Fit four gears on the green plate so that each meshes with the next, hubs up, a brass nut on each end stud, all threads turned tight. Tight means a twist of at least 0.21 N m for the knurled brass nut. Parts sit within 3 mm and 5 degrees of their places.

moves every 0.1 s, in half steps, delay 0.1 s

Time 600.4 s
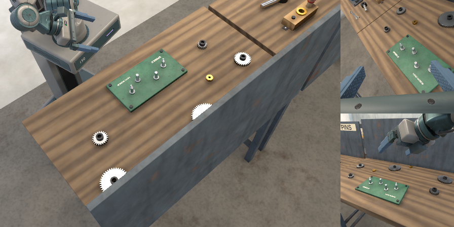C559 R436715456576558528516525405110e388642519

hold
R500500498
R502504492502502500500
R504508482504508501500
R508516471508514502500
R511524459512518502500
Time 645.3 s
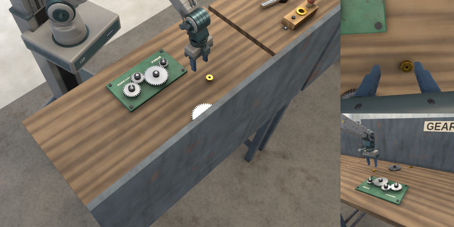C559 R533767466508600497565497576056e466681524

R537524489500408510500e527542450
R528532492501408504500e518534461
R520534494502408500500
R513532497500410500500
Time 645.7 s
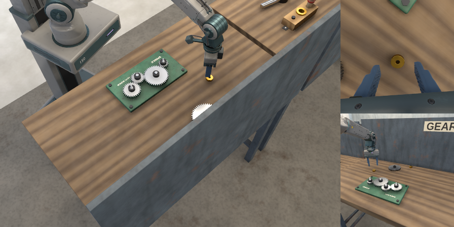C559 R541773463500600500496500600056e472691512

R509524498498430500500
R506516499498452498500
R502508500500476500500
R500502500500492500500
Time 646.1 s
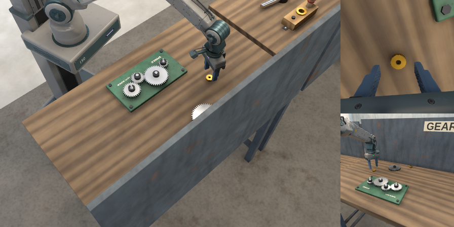C559 R543778463500600500452500588056e472692509

hold
hold
R498506500
R498516500
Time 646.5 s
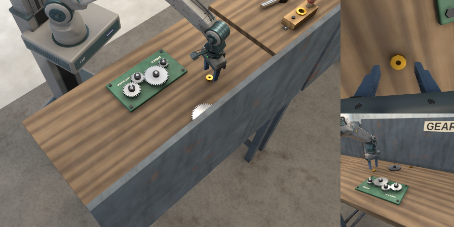C559 R543778463500600500451500587056e472692509

R498530502
R498536502
R498532502
R500522500
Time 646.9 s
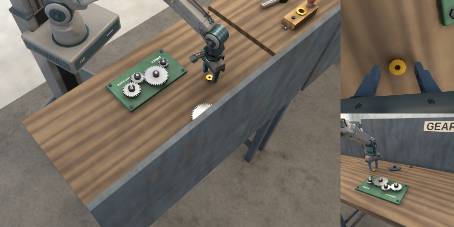C559 R542784463500600500451500587056e473694509

R500510500
hold
hold
R500500500500500500460
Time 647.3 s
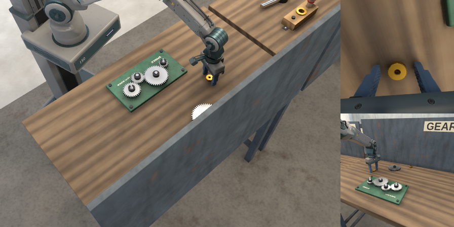C559 R542786463500600500451500587056e474695509

R500500500500500500460
R500500500500500500460
R498500500500500500472
hold
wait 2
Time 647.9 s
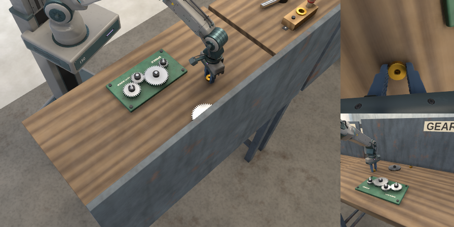C559 R542786463500600500451500587029e474695509

hold
R500490500500490500500
R500478500500478500500
R500454500500464500500e490480498
R496438499500450500500e484470499
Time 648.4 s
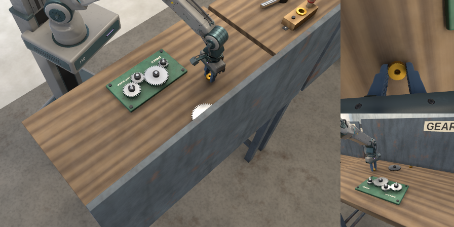C559 R542782463500600500439500580029e472693509

R485430505500444500500e473454501
R467436509500442500500e464442505
R441450518500444500500e452426514
R419468526502444500500e439418520
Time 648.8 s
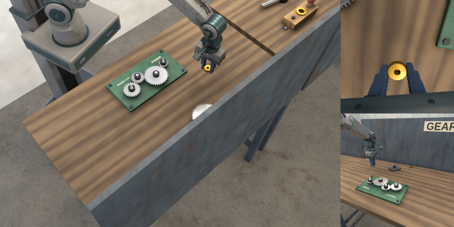C559 R538770464500600500415500553029e468685509

R399484532500444500500
R391492534500442500500
R386496535500442502500
R389496534500444502500
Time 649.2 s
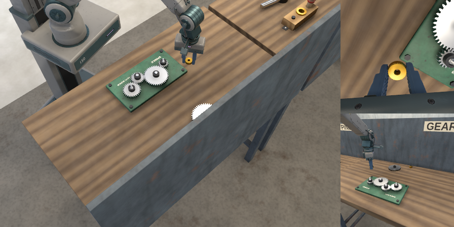C559 R514767471501600500400501510029e449663513

R400496530500444502500
R413496527502446502500e436456505
R437498517502458500500
R461500512500472500500
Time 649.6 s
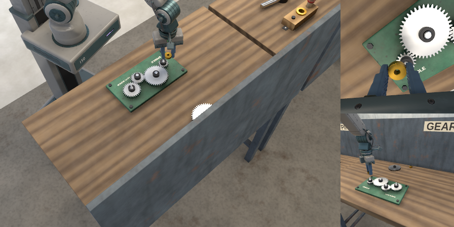C559 R496766477500600500404500473029e435654514

R483500505500486500500
hold
hold
hold
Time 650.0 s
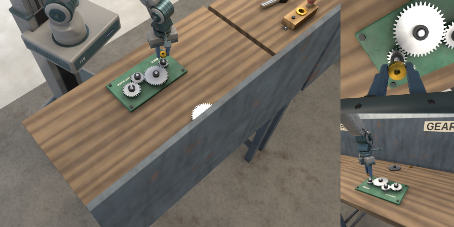C559 R494766477500600500405500467029e433653513

R500502500
R500508500
R500516500
R500522500
R500522500
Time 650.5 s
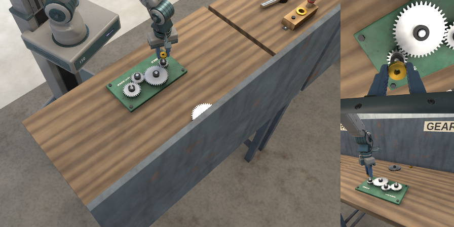C559 R494768477500600500405500468029e435654513

R500520502
R500516502
R500512500
hold
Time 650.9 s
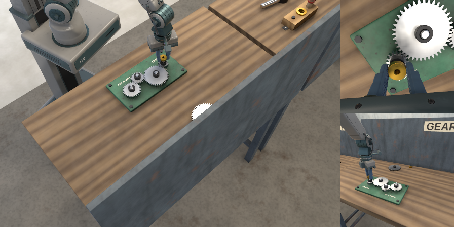C559 R494772478500600500405500468029e437655512

hold
R500500500500548500500
R500500500500598500500e513506527
R500502500500624500500
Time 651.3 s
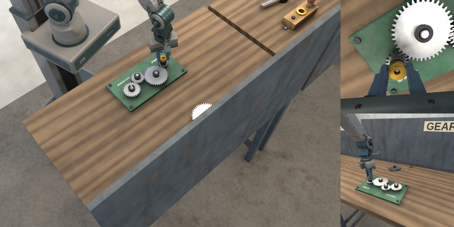C559 R494773478500600500402500479029e437655513

R500502500500624500500
R500502500502624500500e519512535
R500502500502626500500
R500502500500626502500
